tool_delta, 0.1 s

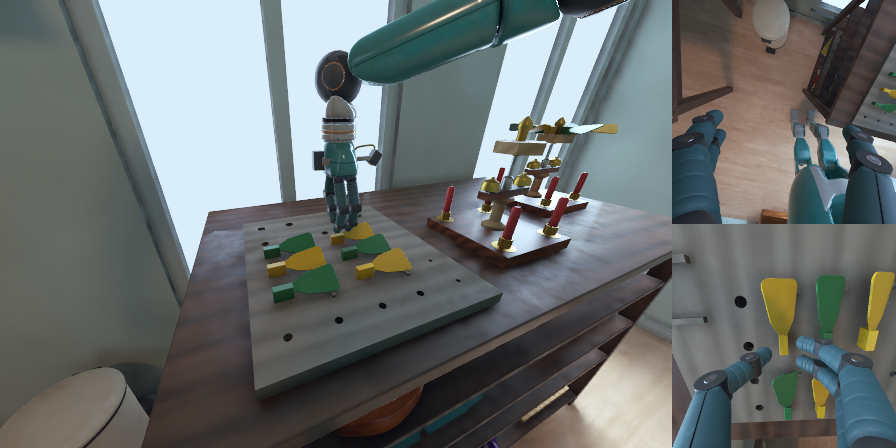R 4 179 402, 0 100 0, 38 -1 -93, 26, tips 0 -22 145, 12 22 147, -12 21 146. L -409 -108 67, 0 100 0, 82 0 57, 126, tips 0 75 145, 12 -74 147, -12 -74 147. Base. Head -35 25. Camera 250, 0 42 91, 100 0 0

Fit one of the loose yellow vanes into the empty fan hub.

R500500504500500500499t500503500i500497500m500498500 L500500500 B500500500 E501500
